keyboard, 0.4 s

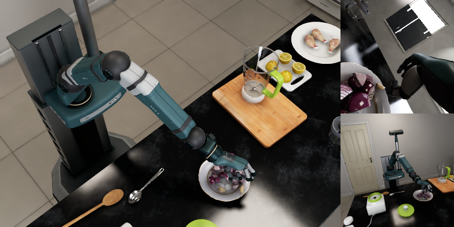R 222 1327 634, 33 85 -41, 84 -46 -28, 13, tips 18 27 107, 17 67 107, 6 43 74. Camera 2320, -2 82 57, 100 3 0

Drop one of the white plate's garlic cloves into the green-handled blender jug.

> d1 f3 s3 k1 q1 j2 x1
